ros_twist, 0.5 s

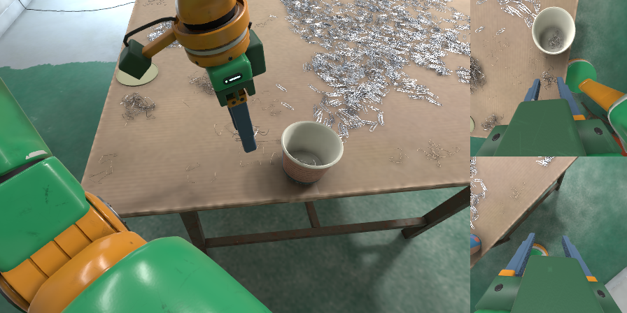R 425 -181 154, 27 -2 -96, -8 -100 0, 57. L 304 190 107, 17 -13 -98, -55 -83 2, 35. Camera 109 47 379, 46 37 -81, 63 -77 0

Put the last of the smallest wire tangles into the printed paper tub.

right_twist: {linear: {x: 0.000, y: -0.001, z: 0.000}, angular: {x: 0.00, y: 0.00, z: 0.00}}
right_gripper: {position: 0.057}
left_twist: {linear: {x: 0.116, y: -0.130, z: -0.019}, angular: {x: -0.13, y: -0.22, z: -0.37}}
left_gripper: {position: 0.033}
